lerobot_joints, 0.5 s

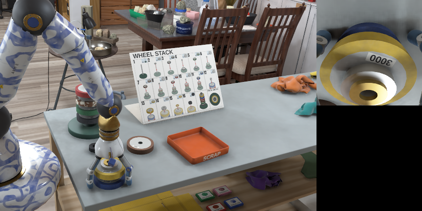R joints 12 22 25 133 -19 29 -133, 381 61 14, -1 0 -100, -94 33 1, 121, tips 0 -68 147, 59 34 147, -60 34 147. Torso joints 533. Base. Camera 477 -881 732, 4 90 -44, 100 -2 6
{"j1.pos": 12.1, "j2.pos": 21.7, "j3.pos": 25.1, "j4.pos": 133.1, "j5.pos": -18.5, "j6.pos": 28.6, "j7.pos": -132.7, "grip.pos": 85, "thumb_x.pos": 0.0, "thumb_y.pos": -68.4, "thumb_z.pos": 147.2, "index_x.pos": 59.4, "index_y.pos": 33.8, "index_z.pos": 146.9, "middle_x.pos": -59.8, "middle_y.pos": 34.1, "middle_z.pos": 147.1, "t1.pos": 532.8, "forward.pos": 0.0, "left.pos": 0.0, "turn_left.pos": 0.0}

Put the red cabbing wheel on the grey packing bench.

{"j1.pos": 11.9, "j2.pos": 21.7, "j3.pos": 25.0, "j4.pos": 133.1, "j5.pos": -18.7, "j6.pos": 28.5, "j7.pos": -132.6, "grip.pos": 100, "thumb_x.pos": 0.0, "thumb_y.pos": -82.8, "thumb_z.pos": 146.2, "index_x.pos": 72.1, "index_y.pos": 41.8, "index_z.pos": 146.3, "middle_x.pos": -72.1, "middle_y.pos": 41.7, "middle_z.pos": 146.3, "t1.pos": 532.8, "forward.pos": 0.0, "left.pos": 0.1, "turn_left.pos": 0.0}
